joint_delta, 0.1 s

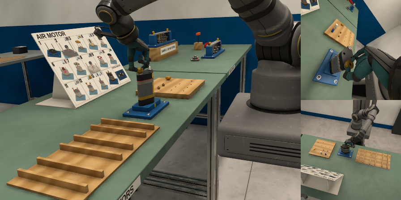R joints 113 -49 106 95 10 78 101, 451 9 134, 1 0 -100, -31 -95 0, 11, tips 14 22 91, 15 54 91, 6 38 53. Torso joints 562. Base. Camera 50 783 306, 41 -86 -29, -91 -42 -5

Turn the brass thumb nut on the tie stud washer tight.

R644416520345622723700489t501509495i501492497m500500500 B500500500
